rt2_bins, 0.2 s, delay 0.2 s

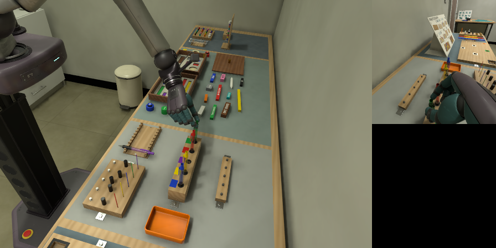R 656 70 140, 60 0 -80, 6 -100 5, 8, tips 15 31 124, 15 63 126, 7 44 73, -10 40 66, -22 39 59. Base. Camera 752 -544 649, -16 75 -64, 97 25 5

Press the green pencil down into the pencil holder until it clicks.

0 128 129 133 116 150 143 233 128 128 128 128 128 128 128 128 128 128 128 128 128 128 128 128 128 128
